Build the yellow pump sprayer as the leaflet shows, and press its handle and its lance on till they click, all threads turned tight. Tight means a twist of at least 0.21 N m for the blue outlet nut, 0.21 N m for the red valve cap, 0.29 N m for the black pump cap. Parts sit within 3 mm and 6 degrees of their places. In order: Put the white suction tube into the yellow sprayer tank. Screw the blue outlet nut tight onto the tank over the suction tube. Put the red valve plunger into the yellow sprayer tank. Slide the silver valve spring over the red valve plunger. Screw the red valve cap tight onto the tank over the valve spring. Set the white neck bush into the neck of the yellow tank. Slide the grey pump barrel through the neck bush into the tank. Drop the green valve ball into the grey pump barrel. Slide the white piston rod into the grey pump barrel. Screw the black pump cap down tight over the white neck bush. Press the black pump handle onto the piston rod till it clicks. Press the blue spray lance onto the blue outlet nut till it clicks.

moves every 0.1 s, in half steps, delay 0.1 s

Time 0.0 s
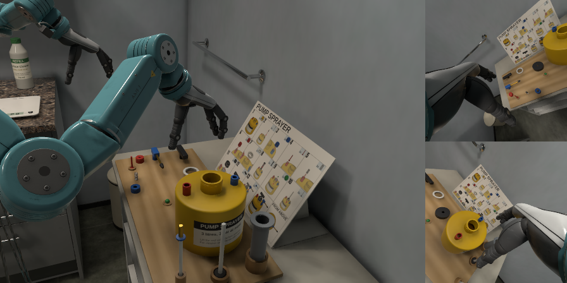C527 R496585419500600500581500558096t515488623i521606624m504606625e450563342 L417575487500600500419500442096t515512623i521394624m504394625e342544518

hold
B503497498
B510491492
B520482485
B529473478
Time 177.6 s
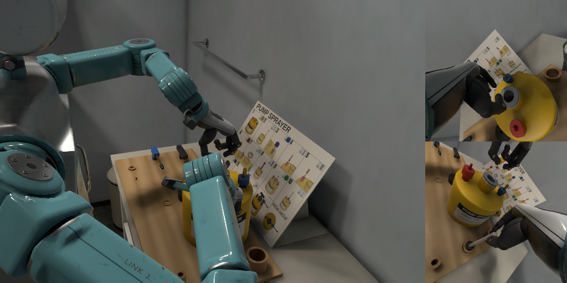C527 R514628398500600500554500584004t515533624i516562625m506543574e507593306 L510611442500600500408500461009t517471607i518436608m506457574e453562497

Rt500504500i500496500
Rt499504500i500496500
Rt499501500
Rt500503499i500497499m500500499
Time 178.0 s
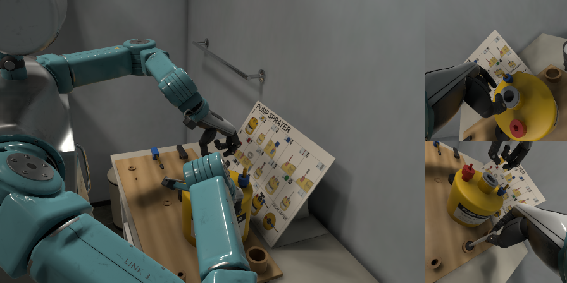C527 R514628398500600500554500584000t515536625i516559626m506543574e507593306 L510611442500600500408500461009t517471607i518436608m506457574e453562497

Rt501505498i501495498m500500497
Rt501507498i501494498
Rm500500497
Rm500500497
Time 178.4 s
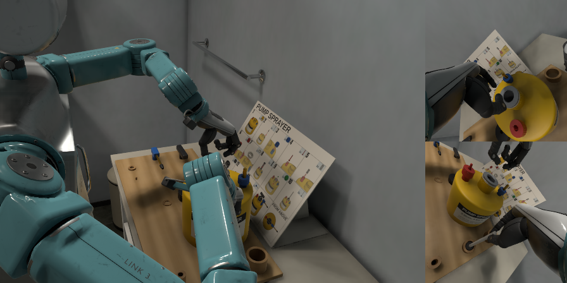C527 R514628398500600500554500584000t515537624i516558625m506544571e507593306 L510611442500600500408500461009t517471607i518436608m506457574e453562497

Rm500500497
Rm500500497
Lt500503504i499496506m500500504
Rm500500498 Lt501513513i498483515m499496520
Lt501525517i502469517m498475542
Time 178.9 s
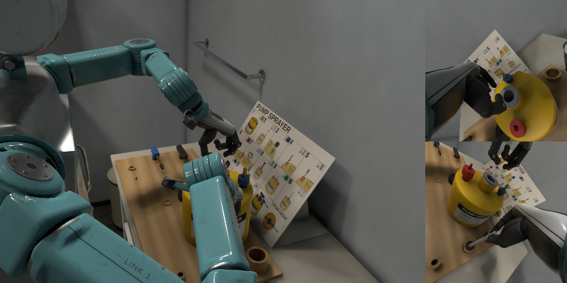C527 R514628398500600500554500584000t515537624i516558625m506544568e507593306 L510611442500600500408500461010t517471607i517435609m506457575e452562497

Lt499534513i505468511m500451545
Lt500529505i505479502m501442530
Lt497517500i505492500m502463511
Lt498508498i503495499m501479501
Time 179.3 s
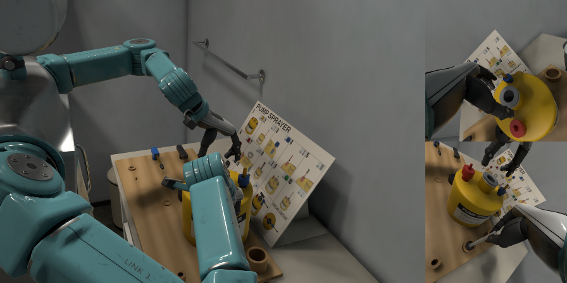C527 R514628398500600500554500584000t515537624i516558625m506544567e507593306 L510611442500600500408500461090t518508624i521399625m506407626e453562497

Lt498503499
hold
hold
R500492500 L494494516500502500500t500498501i500502501m500502500e487492513
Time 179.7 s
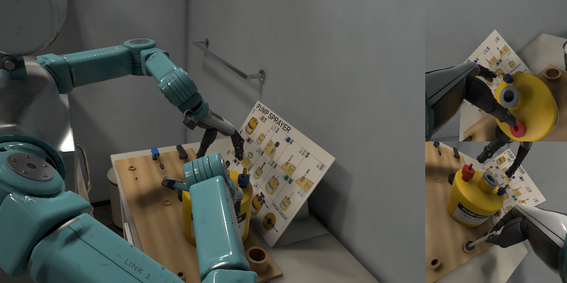C527 R514628398500600500554500584000t515537624i516558625m506544567e507593306 L510611442500600500408500461096t515512623i523394624m506394626e453562497

R500484500 L489490534500508500500t500495501i500505501m500504500e469488530
R498476501500496500500 L486492543500526500500m500504500
R500468500500494500500 L484498542500546500500t500494501i501505500m500504500
R502452499500490500500 L482502545500558500500m500504500
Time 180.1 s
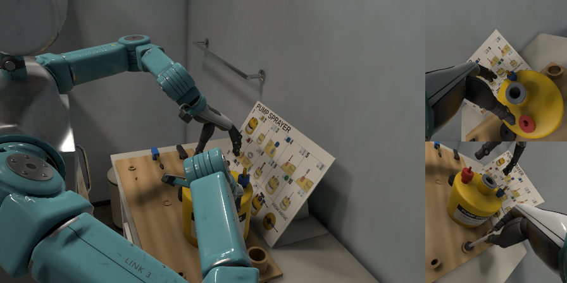C527 R513624398500600500553500585000t515537624i516558625m506544567e508591306 L508609449500600500403500474095t516508624i523400625m506398626e443561506

R500438500500484500500 L483502550500564500500t500497501i500501500m500501500
R501424504500478500500 L480504557500566500500t499500500i500501500m500501500
R501418509500474500500 L476506562501566502500
R499412517500466500500 L477504563500566500500t500498501i500504501m500503500
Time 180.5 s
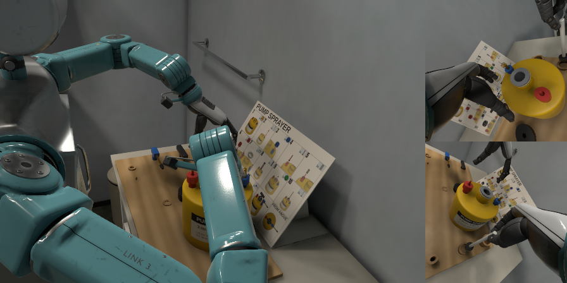C527 R514613398500600500544500590000t515537624i516558625m506544567e510586307 L504610458500600500401500515089t516505625i524401625m506400626e429563515

R499410524500460500500 L479504562500566500500
R499410534501456502500 L481504558500566500500t500500499i500499500m500501500
R498416544501452502500 L482504553500564500500t500499500i500500499
R497424560502446499500 L483506547500558500500t500499500i500501500m500501500e494508502
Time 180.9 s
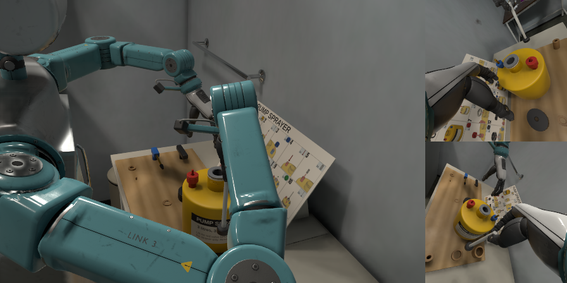C527 R513593404500600500516500599000t515537624i516558625m506544567e515577315 L500611471500600500420500560084t515503626i524405626m506403626e418566519

R497434572502444499500 L484506542500548500500t500502500i500499500m500500499e500504500
R496446577500442500500 L487508538500530500500t500501499i500498500m500500499
R496456580500440500500 L488510532501514502500m500499500
R496468580502442499500 L492508520
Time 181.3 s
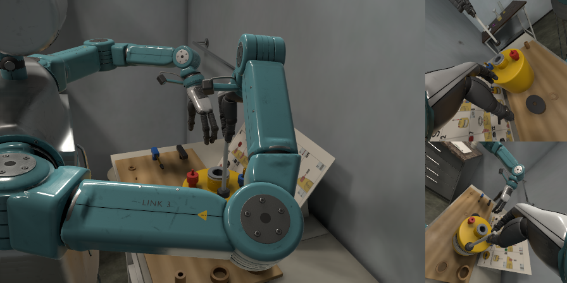C527 R513578420499600501469499595000t515537624i516558625m506544567e519568342 L496612482500600500445500584086t515504625i524403626m506403625e416568520

R496482577502448499500 L496502505500502500500
R497494564502456499500
R499502549502464499500 L502500499
R498506537500472500500
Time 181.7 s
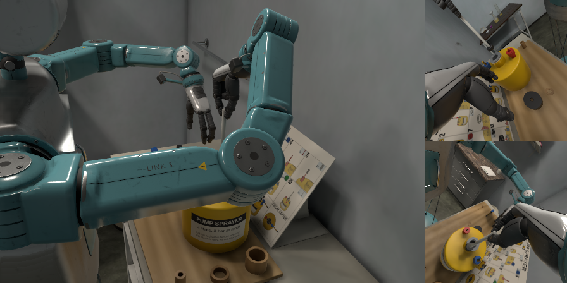C527 R511574435498600501437498577000t515537624i516558625m506544567e514562362 L495613483500600500446500584087t515504624i524403626m506402625e416568520

R497508528500480500500
R499512517502488499500t502506498m500500499
R500514507
R501510502
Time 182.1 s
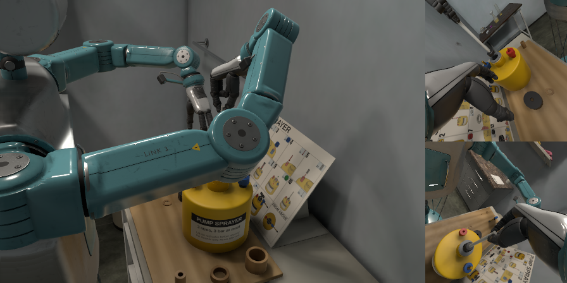C527 R511576441498600501427498568000t516537624i516558625m506544567e512562367 L496613483500600500446500584087t515504624i524403626m506402625e416568520

R502502499500500500500
R500500500
R500500500
hold
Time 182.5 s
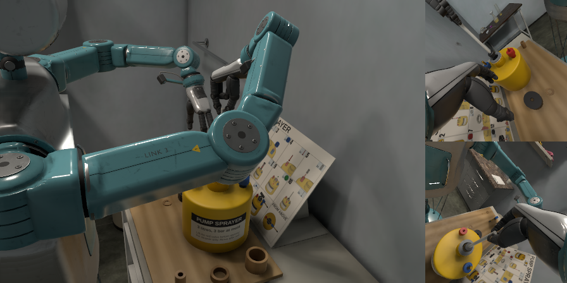C527 R511577441498600501427498568000t516537624i516558625m506544566e512562367 L496613483500600500446500584087t515504624i524403626m506402625e416568520

hold
hold
hold
hold
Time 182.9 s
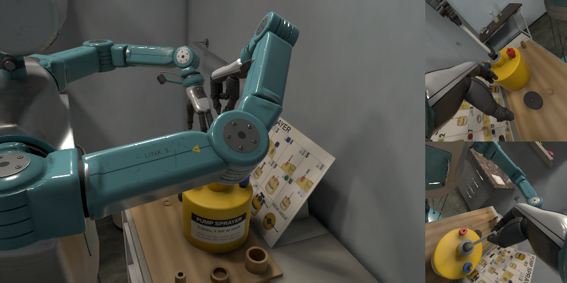C527 R511577441498600501427498568000t516537624i516558625m506544566e512562367 L496613483500600500446500584087t515504624i524403626m506402625e416568520

R500502500
R500504500501500502500
R500504500
R500502500
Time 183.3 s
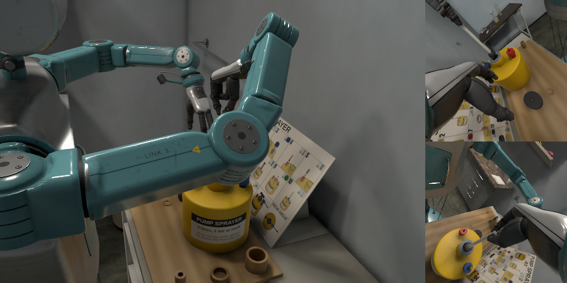C527 R511578441498600502427497568000t516537624i516558625m506544566e512563367 L496613483500600500446500584087t515504624i524403626m506402625e416568520

R500502500503500501500
R500504500
hold
hold
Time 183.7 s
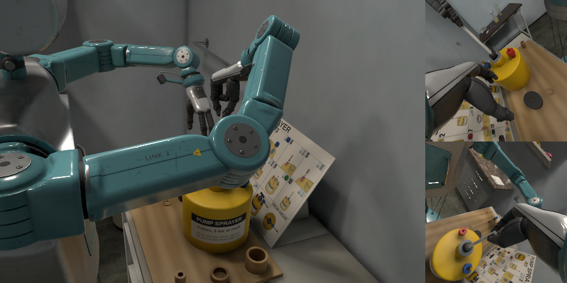C527 R511578441497600503427496568000t516537624i516558625m506544566e512564366 L496613483500600500446500584087t515504624i524403626m506402625e416568520

R498500501
Rt500506499
hold
hold
